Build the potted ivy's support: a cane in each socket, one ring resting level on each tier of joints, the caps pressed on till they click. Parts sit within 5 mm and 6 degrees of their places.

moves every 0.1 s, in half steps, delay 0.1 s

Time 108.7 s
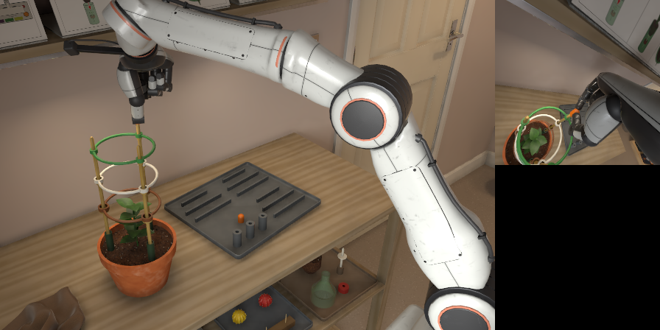C531 R440616496498600504488496599002t524549655i526580657m509564589r486561580l469559572e542573416

R502516501
R503520503
R504526501
R504532499
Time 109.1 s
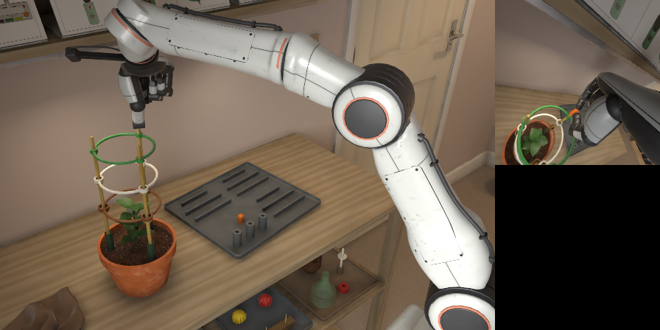C531 R440618496497600505487495599002t524549654i526580657m509564589r486561580l469559572e542572416

R501532498
hold
hold
R500520500497500497500
R500510500
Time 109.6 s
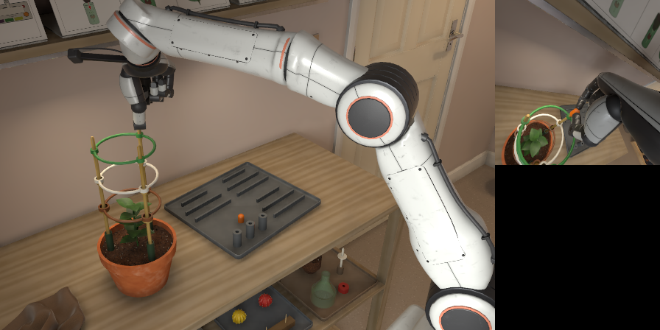C531 R440619496496600505487495599002t525548653i526580656m509564589r486561580l469559572e543572415

R500498500
R502490500
R504488499
hold
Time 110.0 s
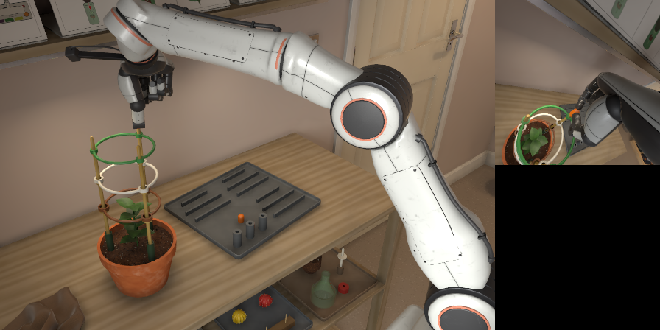C531 R440618497498600504487496599002t525549655i526580657m509564589r486561580l469559572e542573416

hold
hold
R502500500t501513494i502487493
Rt501505498i501496498
R504496499t500499500i500501500
